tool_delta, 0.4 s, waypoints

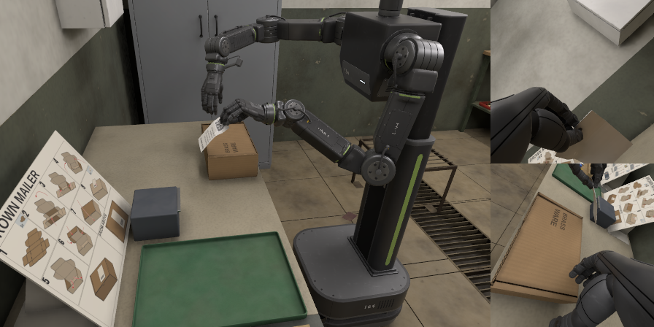R -92 450 1170, 5 98 21, -24 21 -95, 60, tips 13 3 105, 18 76 106, 3 75 105, -11 76 102, -23 78 91. L -55 406 939, -82 54 -16, 53 84 10, 0, tips 13 -35 104, 17 -44 105, 4 -44 105, -10 -41 101, -24 -41 92. Base. Camera 1398, 1 51 86, 100 -2 0

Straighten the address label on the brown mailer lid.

R501500500500500500499t500501500i500500500m500500500r500500500l500500500 L606524468497500500500t501491497i500505499m500503498l500500500 B500500500
